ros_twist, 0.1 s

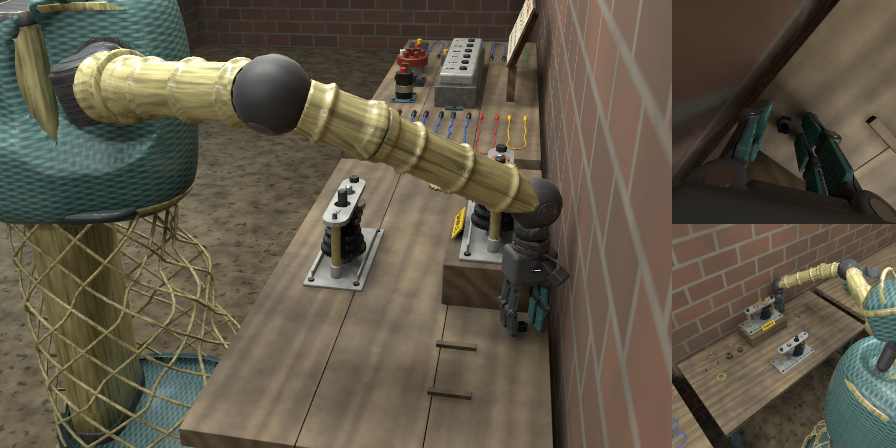R 888 -423 23, -1 1 -100, -96 -30 0, 42. Base. Camera 663 -1577 784, -8 89 -44, 100 8 -3

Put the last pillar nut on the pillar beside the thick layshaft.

twist: {linear: {x: 0.000, y: 0.000, z: 0.000}, angular: {x: -0.01, y: -0.04, z: -0.01}}
gripper: {position: 0.002}
cmd_vel: {linear: {x: 0.000, y: 0.000}, angular: {z: 0.00}}
